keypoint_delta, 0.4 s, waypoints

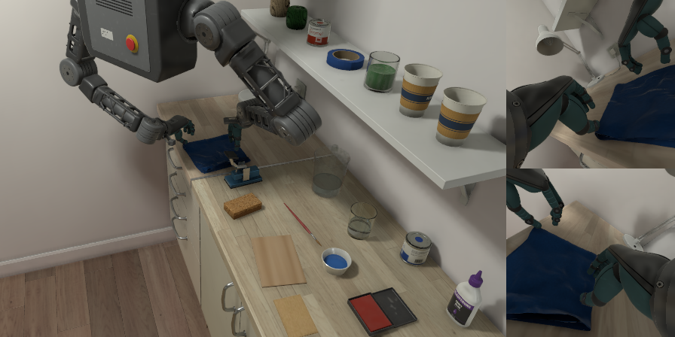R -19 909 1459, -2 100 0, -29 0 96, 43, tips 15 18 124, 21 76 126, 4 76 125, -13 76 122. L -200 910 1492, 27 85 45, -43 52 -74, 26, tips 15 -26 124, 21 -67 125, 4 -68 125, -13 -68 122. Base. Camera 958, 3 57 82, 100 -6 0

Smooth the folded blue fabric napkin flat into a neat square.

R500500500499500504501500495t500500500i500499500m500499500r500500500 L500515501497503498501498504t500500500i500500500m500500500r500501500 B500500500
